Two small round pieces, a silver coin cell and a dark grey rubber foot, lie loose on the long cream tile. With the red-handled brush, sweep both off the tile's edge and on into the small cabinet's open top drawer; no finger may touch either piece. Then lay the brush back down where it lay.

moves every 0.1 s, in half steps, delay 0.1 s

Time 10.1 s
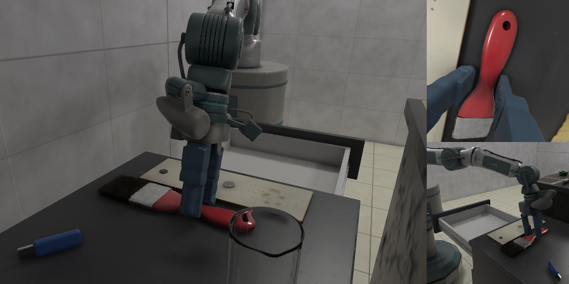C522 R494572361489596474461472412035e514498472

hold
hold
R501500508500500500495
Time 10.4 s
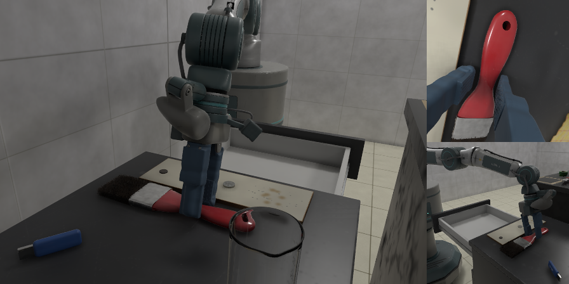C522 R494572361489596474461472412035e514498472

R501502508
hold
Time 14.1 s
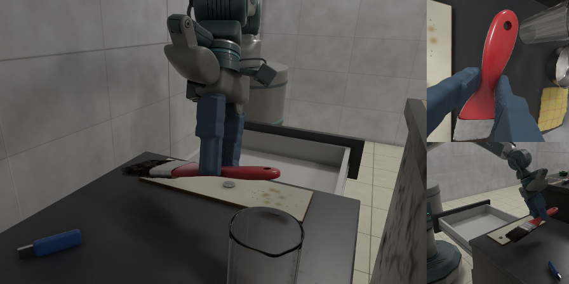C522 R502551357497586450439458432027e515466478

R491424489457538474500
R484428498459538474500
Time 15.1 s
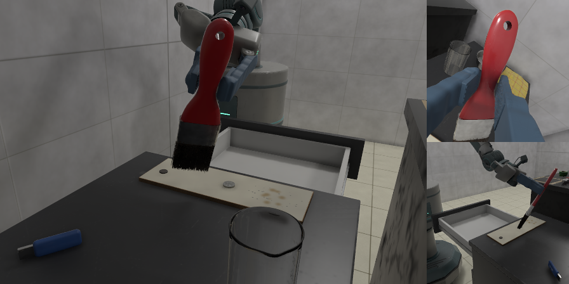C522 R496522364472534410405476521027e520438493

R517480551465528488500
R527496549465526490500
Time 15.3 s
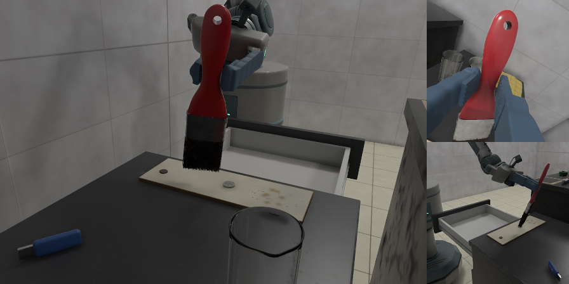C522 R497520369464523410407484533027e523437494

R531510545467522493500
R526524534476516498500
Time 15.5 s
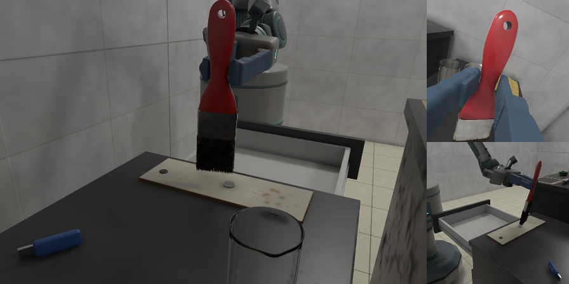C522 R500520374456513411410493543027e527438493

R516524522486510499500
R507514511494506499500
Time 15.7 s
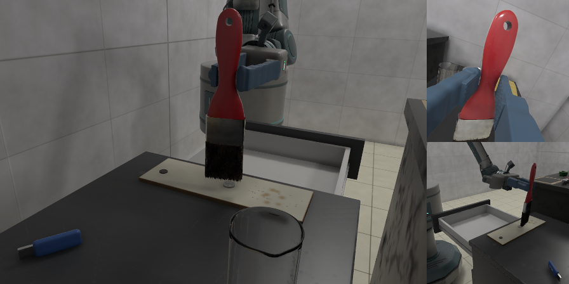C522 R503523377452506413412496548027e531442491

hold
R500496502
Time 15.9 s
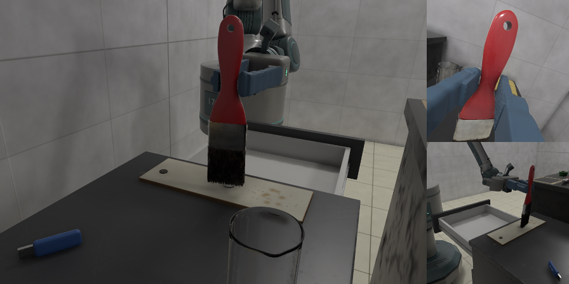C522 R503524378450505413413498550027e533444489

hold
hold
R500496502498500500500
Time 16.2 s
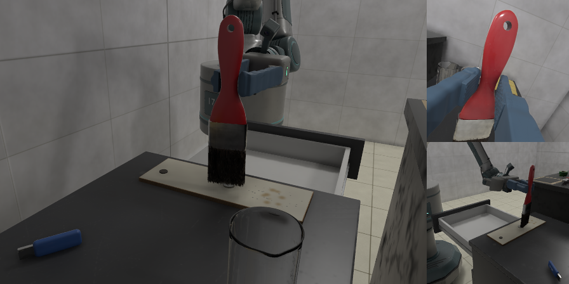C522 R504524378450505413413498550027e533444489

R500498502
R500504502
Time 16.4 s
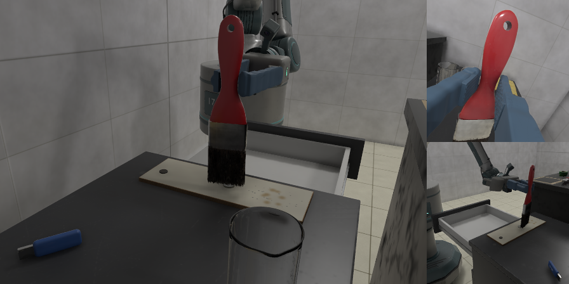C522 R504525378450505413413498550027e533444489

R500506502
R500506502
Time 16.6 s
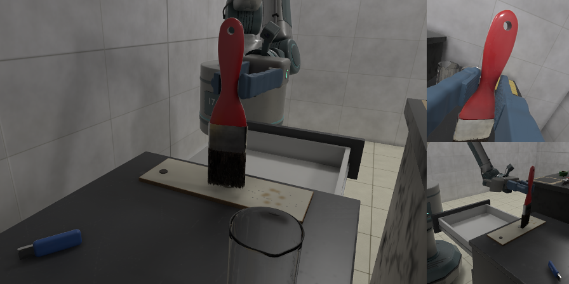C522 R504525378450505413413498550027e533445489

R500506502
R498506504
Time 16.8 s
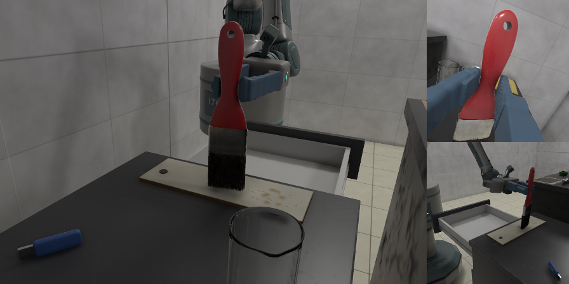C522 R504526377450505413413498550027e533446488

R498508504
R498508502
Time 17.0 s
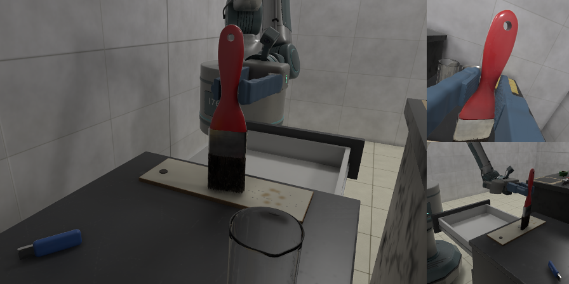C522 R504528378450504413413498550027e533446487

R500496502
hold
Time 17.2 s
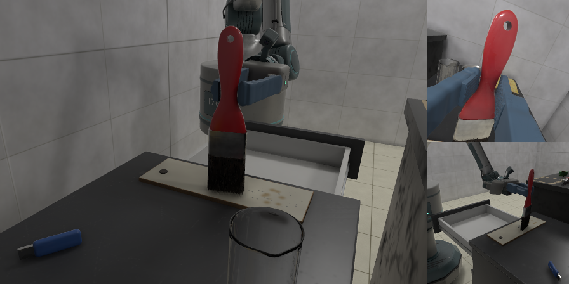C522 R504528378450504413413498550027e533447487

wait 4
R500496520
R502496542
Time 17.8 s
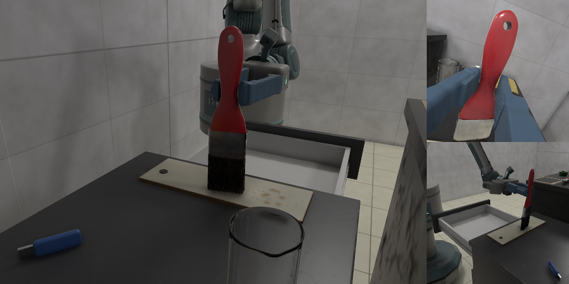C522 R504528379450504413413498550027e533446488

R504496560
R505496570
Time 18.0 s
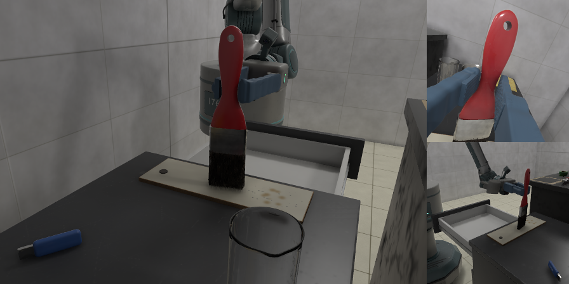C522 R504528385450504413413498549027e533443489

R506496574
R506496574
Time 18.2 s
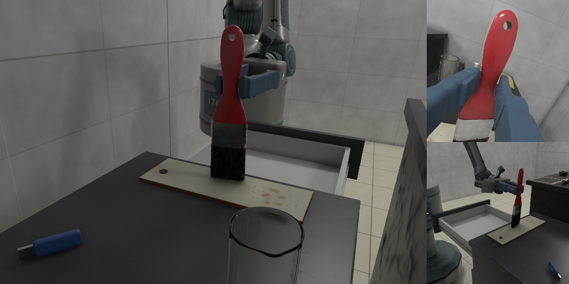C522 R505528393451505413413498549027e534440492

R504496562
R503494548
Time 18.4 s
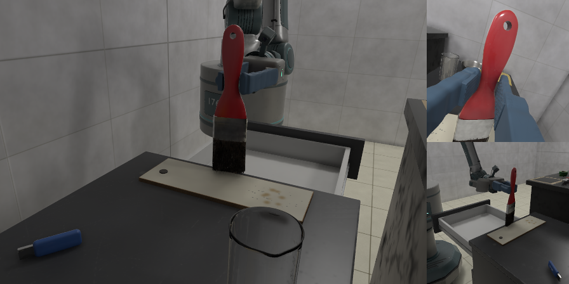C522 R506528400450505413413498549027e535438494

R501496526
R501496510
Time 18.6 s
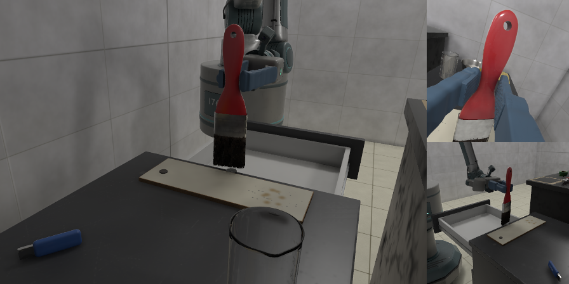C522 R506528403450505413413498550027e535437494

R500496502
hold
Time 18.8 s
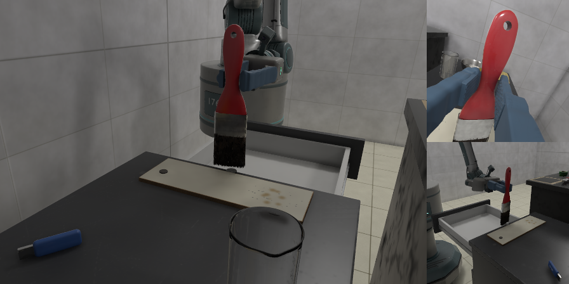C522 R506528403450505413413498550027e535437494

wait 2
R498496500
hold
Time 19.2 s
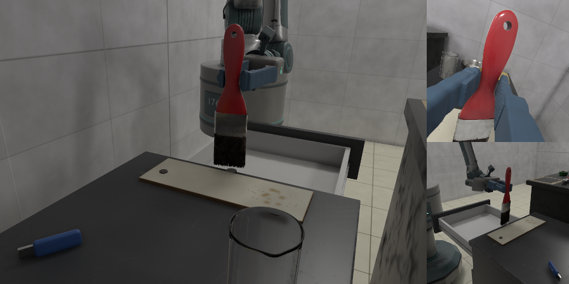C522 R506528403450505413413498550027e535437494

hold
hold
